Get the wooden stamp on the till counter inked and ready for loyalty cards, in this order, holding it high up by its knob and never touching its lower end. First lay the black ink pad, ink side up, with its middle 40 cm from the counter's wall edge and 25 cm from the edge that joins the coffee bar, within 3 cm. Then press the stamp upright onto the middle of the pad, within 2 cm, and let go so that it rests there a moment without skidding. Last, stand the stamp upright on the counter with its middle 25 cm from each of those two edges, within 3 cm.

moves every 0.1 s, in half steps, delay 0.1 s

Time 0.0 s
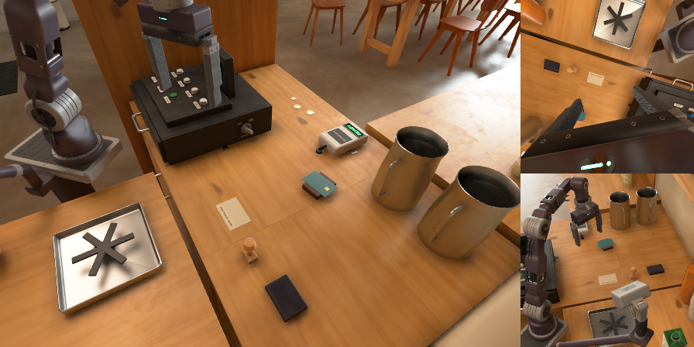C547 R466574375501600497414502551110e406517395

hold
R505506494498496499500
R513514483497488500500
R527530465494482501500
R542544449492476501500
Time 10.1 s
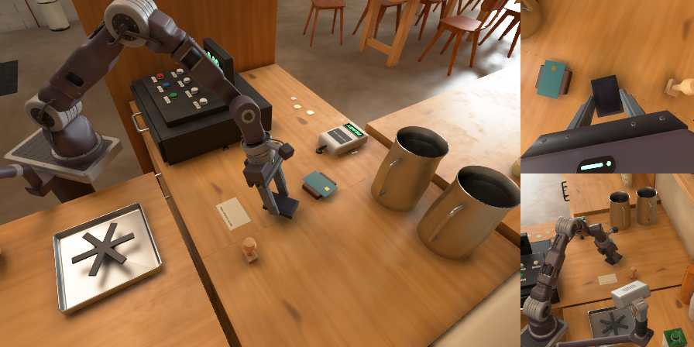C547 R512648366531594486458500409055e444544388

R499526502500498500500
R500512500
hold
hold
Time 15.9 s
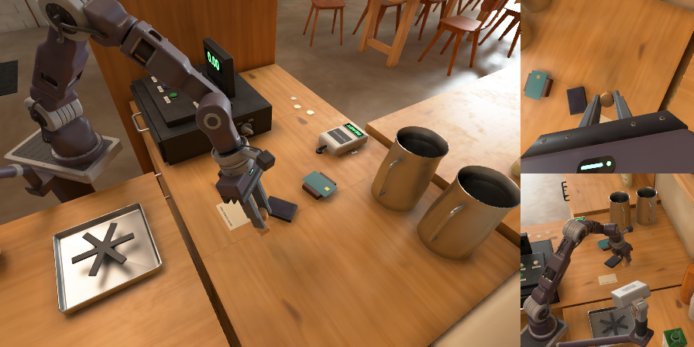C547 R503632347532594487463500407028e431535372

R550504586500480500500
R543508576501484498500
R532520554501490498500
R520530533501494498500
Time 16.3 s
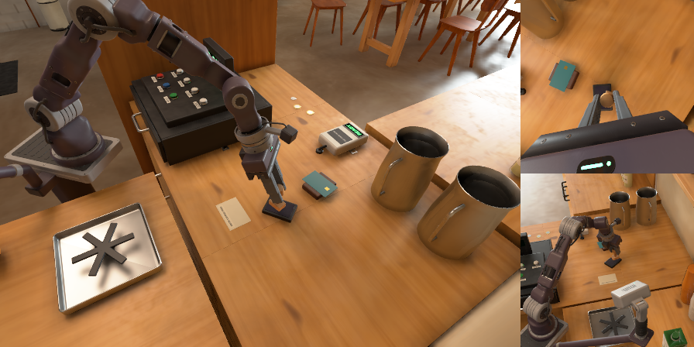C547 R512633363533594491475500403028e437538379

R509532514
R501526506
R499516502
hold
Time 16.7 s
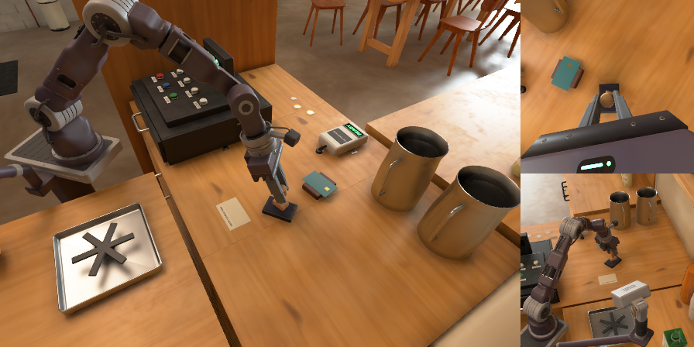C547 R514639366534594492477500403028e440541381

hold
hold
R501504498
R501510498
R500512500
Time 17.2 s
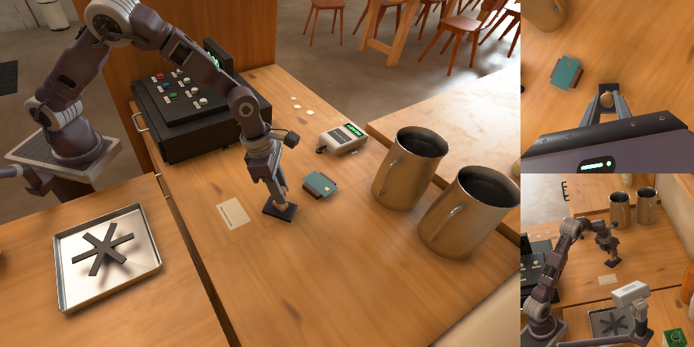C547 R514640366534594492477500403028e440541381

R499508502
hold
R500504500
hold
hold
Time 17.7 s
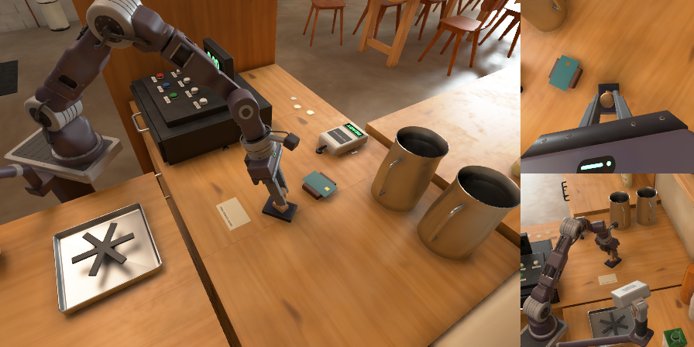C547 R514641366534594492477500403028e441542381

R500500500
hold
hold
hold
R500500500500500500536
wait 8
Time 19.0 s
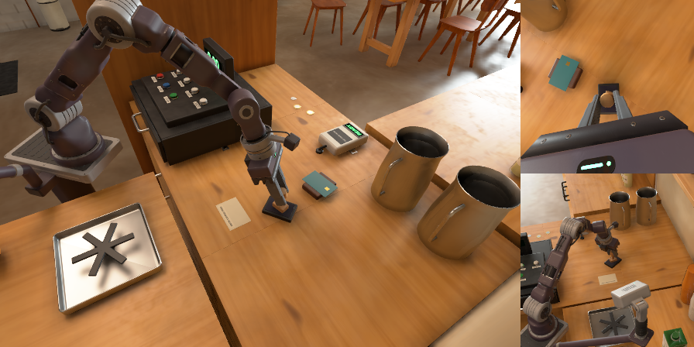C547 R514641366534594492477500403038e441542381

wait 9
R500500500500500500460
R500500500500500500460
R500500500500500500460
hold
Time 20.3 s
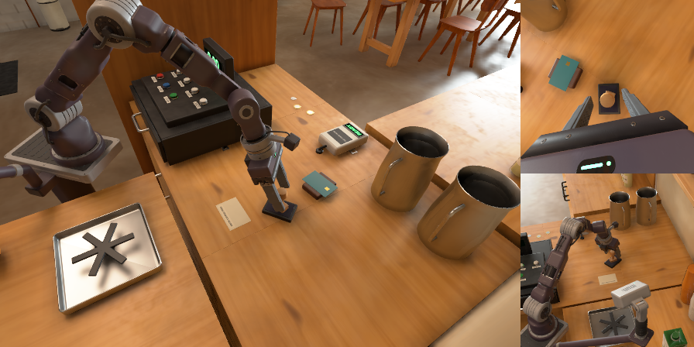C547 R514641366534594492477500403064e441542381

R500500500500500500471
hold
hold
hold
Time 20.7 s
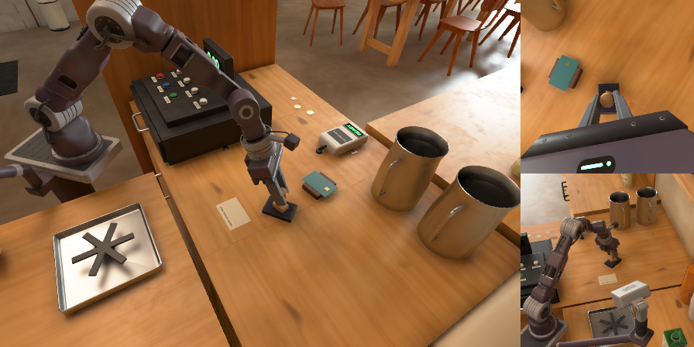C547 R514641366534594492477500403028e441542381

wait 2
R501488498
R503474492500502500500
R513460473500506500500
R527460448500508500500
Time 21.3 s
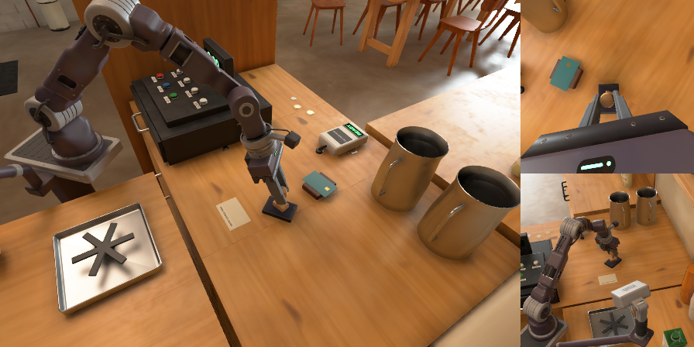C547 R514638366534594492476500403028e440541380

R543472424500510500500
R553488407500512500500
R554500403500512500500
R549508409498512499500
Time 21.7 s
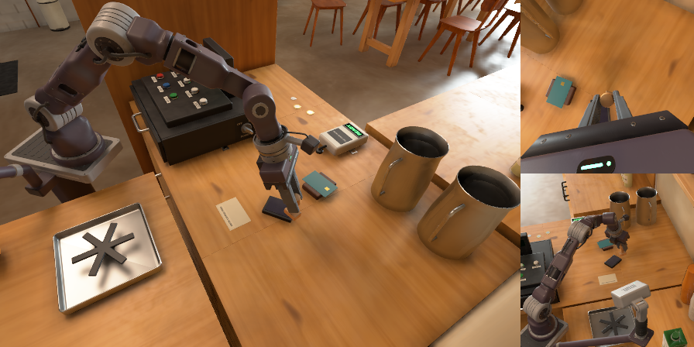C547 R522633352532594490470500405028e443548372

R541522423500512497500
R532536441498510496500
R521544466497506498500
R510544487
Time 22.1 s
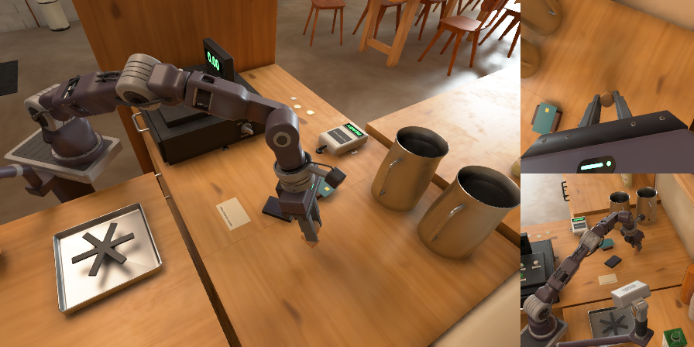C547 R530636337532594488463501407028e450564366

R504536498
R502526501500500500500
R502512501
hold
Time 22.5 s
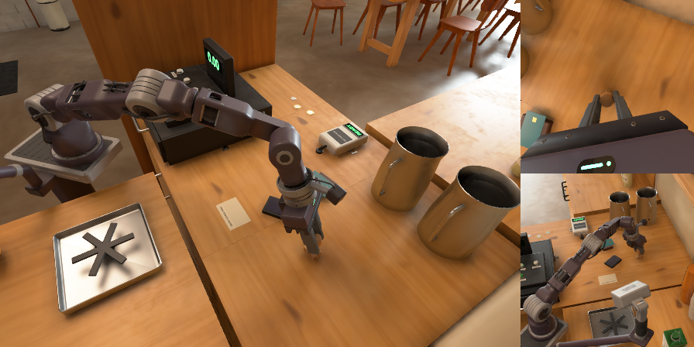C547 R531644335532594487462500408028e452569366

hold
R500502500500500500532
hold
hold
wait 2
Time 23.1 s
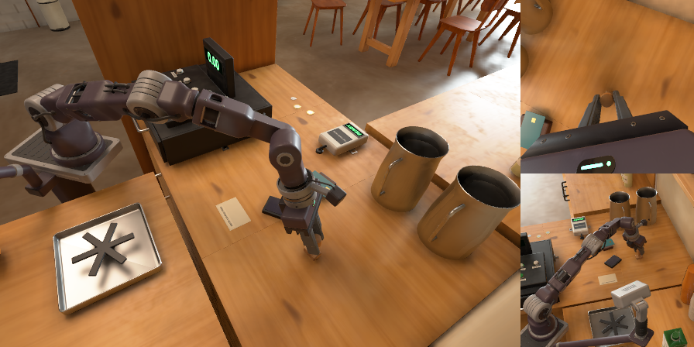C547 R531644335532594487462500408038e452570366

hold
hold
hold
R497492500
R493478502
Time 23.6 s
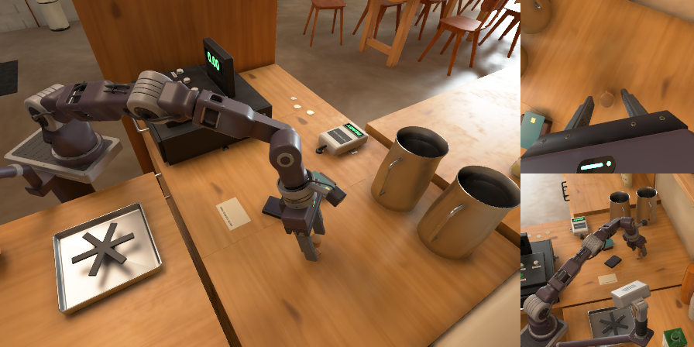C547 R531644335532594487462500408060e452570366

R485460506
R478440509
R469424514500500500540
R458412518500500500540
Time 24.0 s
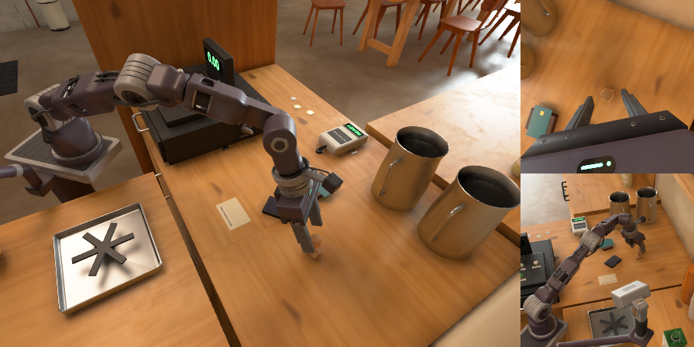C547 R528635336532594487462500408060e449562366

R451414521502500501540
R450424520502500501540
R455440519502500501540
R463454515500500503525
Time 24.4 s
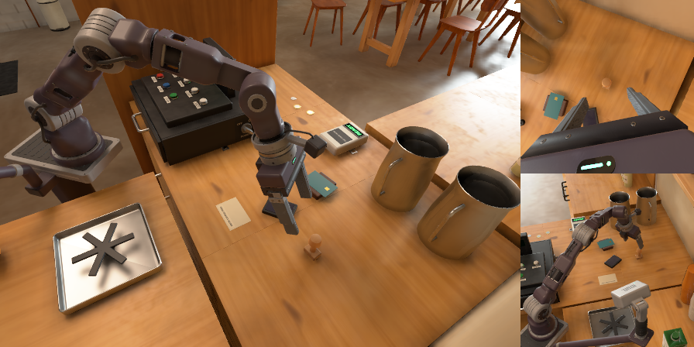C547 R519619340533594487462500408096e440546368

R477474510500500503500
hold
R497498500
R500500500
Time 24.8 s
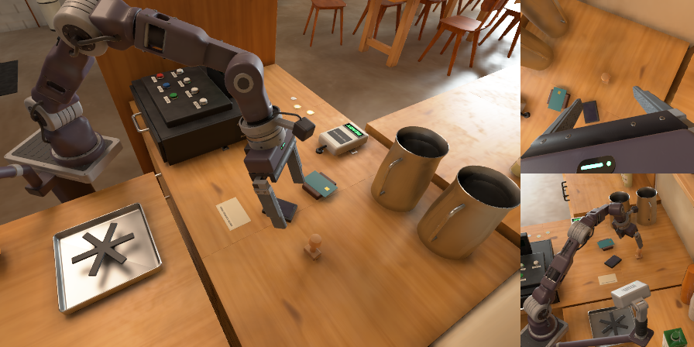C547 R515614342532594487462500408110e435540370

hold
hold
hold
hold
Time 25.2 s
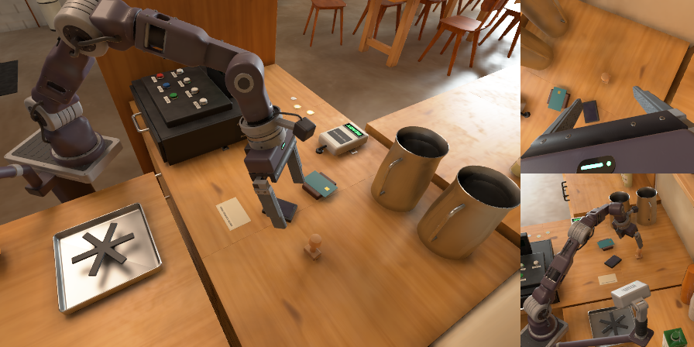C547 R515614342532594487462500408110e435540369

hold
hold
hold
hold
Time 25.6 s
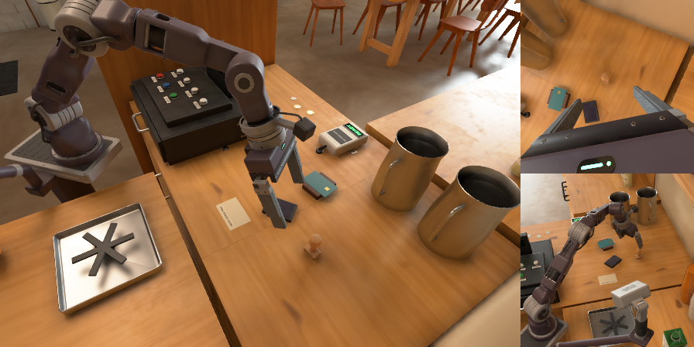C547 R515614342532594487462500408110e435540369

done
